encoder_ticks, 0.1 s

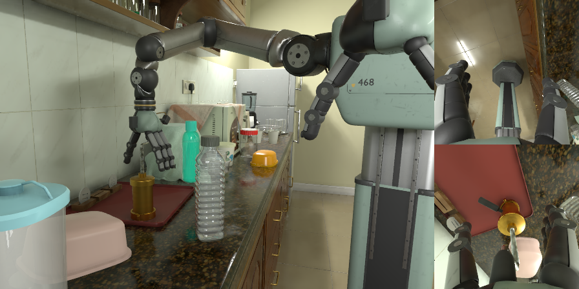R joints -4 108 -13 104 -69 13 6, 382 -571 999, 1 0 -100, -15 99 0, 126, tips 0 -75 145, 23 74 147, 0 74 147, -23 74 147. L joints 128 8 -124 80 -69 41 -111, 584 64 1152, 0 0 -100, 0 -100 0, 126, tips 0 76 145, 23 -74 147, 0 -74 147, -23 -74 147. Torso joints 786. Base. Camera 964 138 1191, -78 -61 -16, -61 79 1
2005,3273,1899,3228,1264,2198,2119,126,0,-75,145,23,74,147,0,74,147,-23,74,147,3499,2138,635,2962,1263,2517,782,126,0,76,145,23,-74,147,0,-74,147,-23,-74,147,786,0,0,2048

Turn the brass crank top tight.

2001,3247,1921,3250,1240,2171,2457,126,0,-75,145,23,74,147,0,73,147,-23,74,147,3496,2134,633,2956,1263,2518,780,126,0,76,145,23,-74,147,0,-74,147,-23,-74,147,787,0,0,2048
